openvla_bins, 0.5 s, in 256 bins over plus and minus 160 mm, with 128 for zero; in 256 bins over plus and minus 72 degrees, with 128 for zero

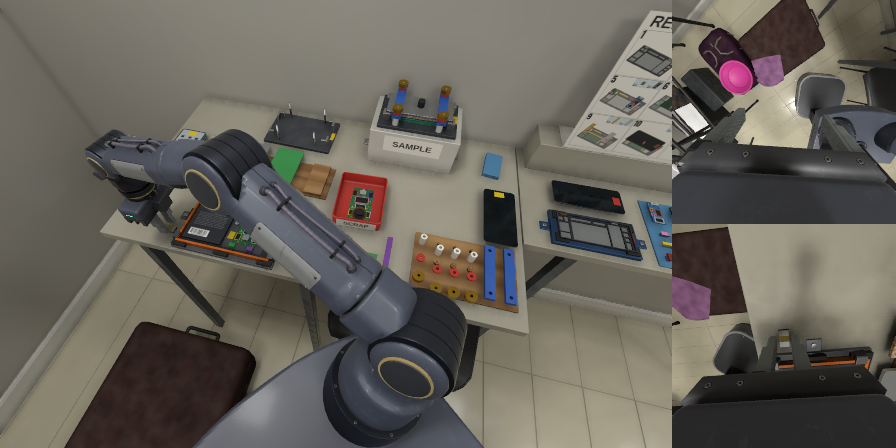R -404 -1 786, 0 57 82, 25 -80 55, 20. L -507 229 218, 0 57 83, 81 -49 33, 110. Base. Head -36 56. Camera 675, 0 -56 -83

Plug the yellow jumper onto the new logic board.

128 133 136 128 128 128 47 128 128 128 128 128 128 255 128 128 128 128 128
